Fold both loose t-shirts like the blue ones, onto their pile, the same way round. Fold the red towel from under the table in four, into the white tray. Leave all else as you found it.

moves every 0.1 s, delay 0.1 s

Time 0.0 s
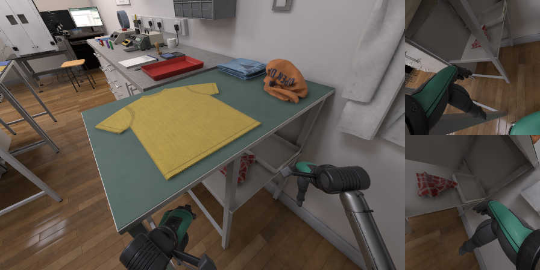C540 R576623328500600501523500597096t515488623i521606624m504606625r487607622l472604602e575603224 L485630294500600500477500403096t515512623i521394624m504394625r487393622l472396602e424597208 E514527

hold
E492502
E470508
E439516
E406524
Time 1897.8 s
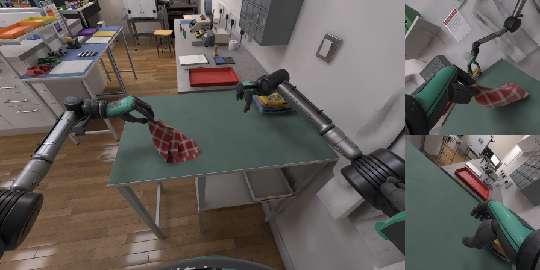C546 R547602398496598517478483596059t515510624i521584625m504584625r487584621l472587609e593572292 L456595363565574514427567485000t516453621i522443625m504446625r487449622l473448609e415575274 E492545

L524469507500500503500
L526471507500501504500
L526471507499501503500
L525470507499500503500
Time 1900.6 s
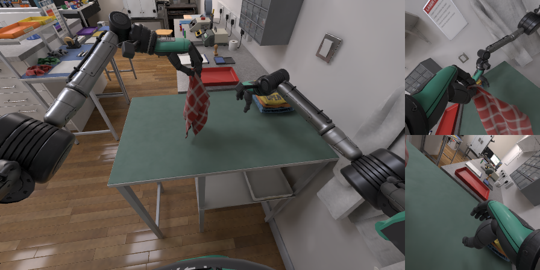C546 R547602398496598517478483596059t515510624i521584625m504584625r487584621l472587609e593572291 L497558375547588508413547485000t516452621i522443625m504446625r487449622l473448609e433552294 E492545

hold
hold
hold
hold
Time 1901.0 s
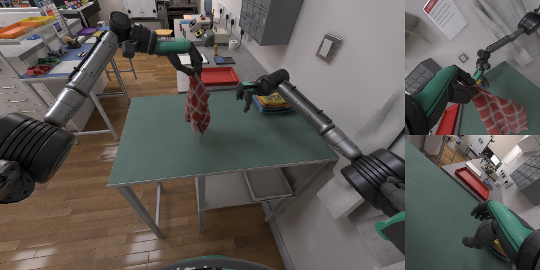C546 R547602398496598517478483596059t515510624i521584625m504584625r487584621l472587609e593572291 L497558375547588508413547485000t516452621i522443625m504446625r487449622l473448609e433552294 E492545

L496508495
L493516490
L491520488
L491520489
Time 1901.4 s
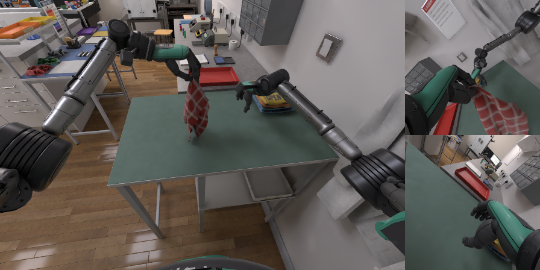C546 R547602398496598517478483596059t515510624i521584625m504584625r487584621l472587609e593572291 L495563372546588508413547485000t516452621i522443625m504446625r487449622l473448609e430555292 E492545

L490520488500500499500
L490520487500499498500
L489520486500499498500
L488519486500499498500
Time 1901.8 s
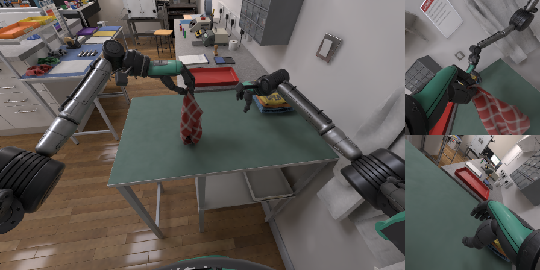C546 R547602398496598517478483596059t515510624i521584625m504584625r487584621l472587609e593572291 L491572367548587509414549484000t516452621i522443625m504446625r487449622l473448609e425564286 E492545

L488519487500499498500
L488520487500499498500
L488520487500499497500
L488519487501499497500
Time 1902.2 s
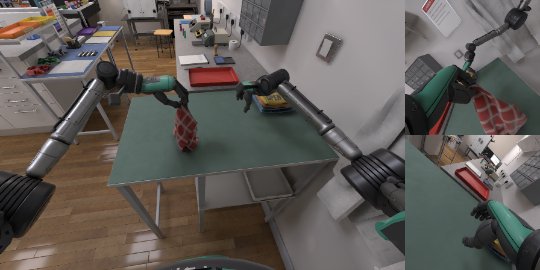C546 R547602398496598517478483596059t515510624i521584625m504584625r487584621l472587609e593572291 L485582360551585511416552483000t516452621i522443625m504446625r487449622l473448609e418574277 E492545

L486520486501499497500
L484521485500498497500
L483522485500498497500
L482522485501498497500e487511477
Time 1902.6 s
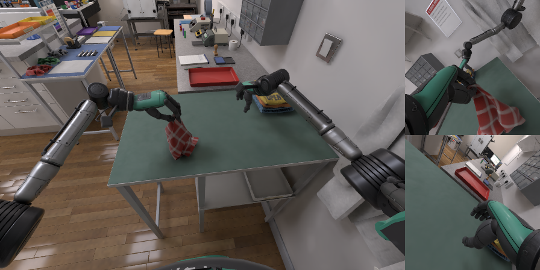C546 R547602398496598517478483596059t515510624i521584625m504584625r487584621l472587609e593572291 L479590355554583513419555481000t516452621i522443625m504446625r487449622l473448609e415579270 E492545

L483521485501498497500
L483521485500498496500
L483521485500498496500
L482522485501498497500
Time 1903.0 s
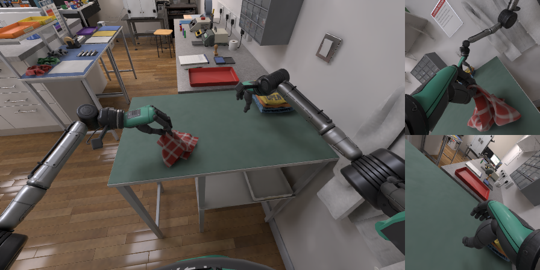C546 R547602398496598517478483596059t515510624i521584625m504584625r487584621l472587609e593572291 L471600348558580516423560479000t516452621i522443625m504446625r487449622l473448609e409585257 E492545

L481520484501498497500
L480518483501497497500
L479517483501497497500
L479517484500497497500
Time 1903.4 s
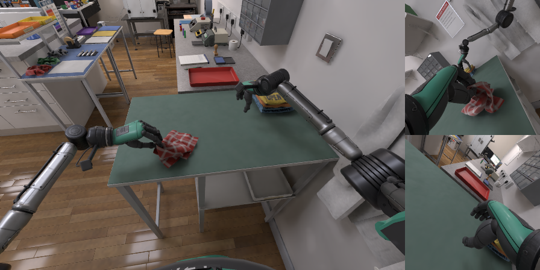C546 R547602398496598517478483596059t515510624i521584625m504584625r487584621l472587609e593572291 L463608341561577520426564478000t516452621i522443625m504446625r487449622l473448609e407588249 E492545

L480517484500497497500
L481516484501497497500
L488510490
hold
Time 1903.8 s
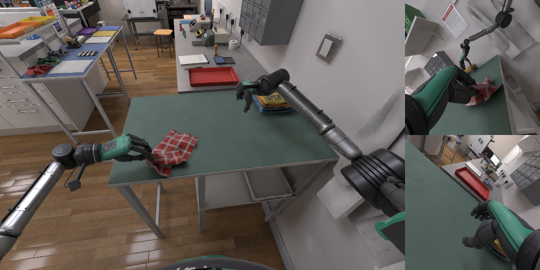C546 R547602398496598517478483596059t515510624i521584625m504584625r487584621l472587609e593572291 L455615335563574524430567475000t516453621i522443625m504446625r487449622l473448609e406590239 E492545

hold
hold
hold
hold
R481500494499494500500t500505500i500495500m500496500r500495500l500495501
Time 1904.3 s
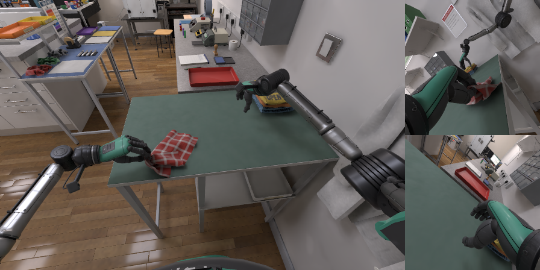C546 R547602398496598517478483596059t515510624i521584625m504584625r487584621l472587609e593572291 L454615335563574523430567475000t516453621i522443625m504446625r487449622l473448609e406590238 E492545

R462500489498488499500t501507500i500496500m500499500
R454499487498486499500t500502500i500498500m500499500r500498500l500497500
R453499487498485499500t500504500i500498500m500499500r500499500l500498500
R454499487498485499500t501512499i500493500m500495500
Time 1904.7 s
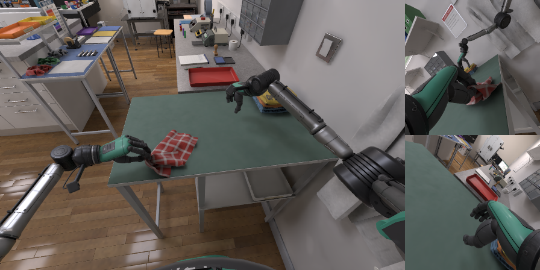C546 R534602394495599514464485592052t515514624i521581625m504582625r487580621l472583609e589573293 L454615335563574523430567475000t516453621i522443625m504446625r487449622l473448609e406590238 E492545

R455500487498486499500t500501500i500499500m500500501
R455500487498486499500t500496500m500499500
R455500487498486499500t499496500i501500500m500497500r500497500l500497500
R458503487498486499500i500498500
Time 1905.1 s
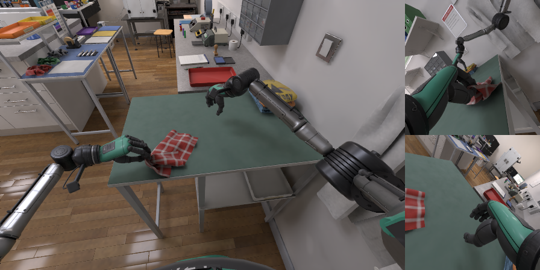C546 R511602387494599510442489581048t515516624i521579625m504580625r487580621l472582609e578573298 L454615335563574523430567475000t516453621i522443625m504446625r487449622l473448609e406590238 E492545

R460506487498487499500
R462508488498488499500e480496507
R462508488498488499500
R462508488498488499500
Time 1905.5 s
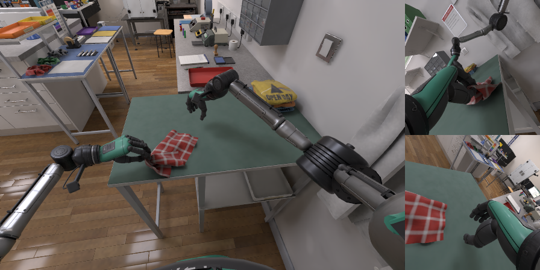C546 R496605382495600506429492570045t515517624i521576625m504576625r487577621l472579609e571572301 L454615335563574523430567475000t516453621i522443625m504446625r487449622l473448609e406590238 E492545

R461508487499487499500
R462508487499487498500
R463509488499488498500
R467517490499490499500
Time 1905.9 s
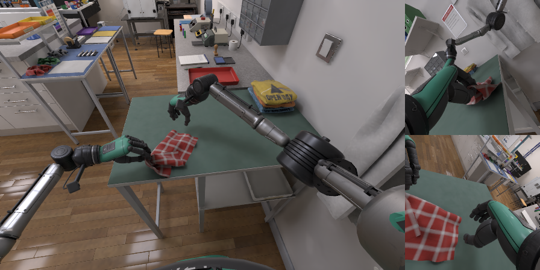C546 R477609376497600502415496553044t515517624i521576625m504576625r487577621l472579609e556570303 L454615335563574523430567475000t516453621i522443625m504446625r487449622l473448609e406590238 E492545

R473524492499493499500
R485517495499496499500
R495505499
hold
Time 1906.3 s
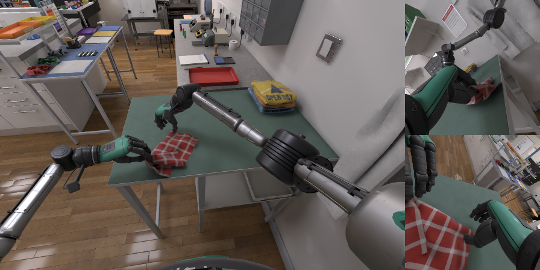C546 R468616373499600500411499545044t515517624i521576625m504576625r487577621l472579609e548569303 L455615335563574523430567475000t516453621i522443625m504446625r487449622l473448609e406590238 E492545

hold
hold
hold
R502503500t500504500i500495500m500495500r500495500l500496500
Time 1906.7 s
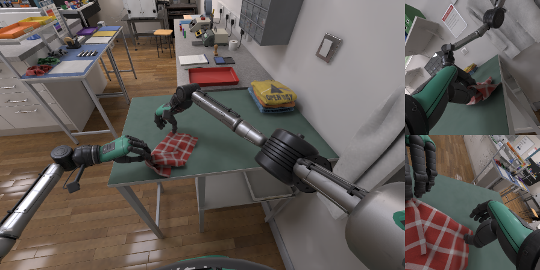C546 R467616373498600501411498545044t515517624i521576625m504576625r487577621l472579609e548569303 L454615335563574523430567475000t516453621i522443625m504446625r487449622l473448609e406590238 E492545

R503506501500499500500
R504507501t500504500l500496500
R503507501500499500500i500499500m500499500
R502506501t501507499i500496499m500498499
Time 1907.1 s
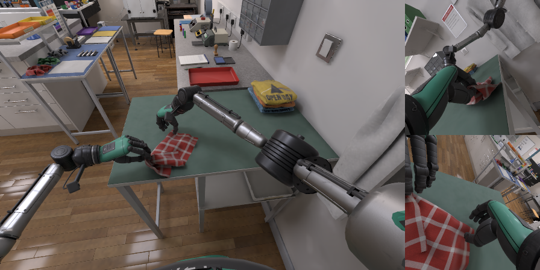C546 R469619374499600501410498544036t515521624i521572625m504572625r487572621l472575609e548570303 L454615335563574523430567475000t516453621i522443625m504446625r487449622l473448609e406590238 E492545

R501505500t500499500i500499500m500499500
R502507499t500504500i500497500m500499500
R503510499t500498501i500502501m500501501
R502510499
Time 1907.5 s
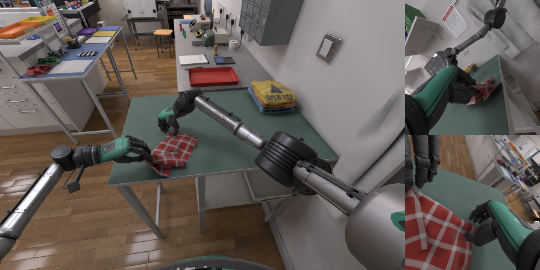C546 R469622374499600501410499544031t515524624i521569625m504570625r487572621l472574609e548570302 L454615335563574523430567475000t516453621i522443625m504446625r487449622l473448609e406590238 E492545

R501508499t500498500i500502500
R500505499
hold
hold
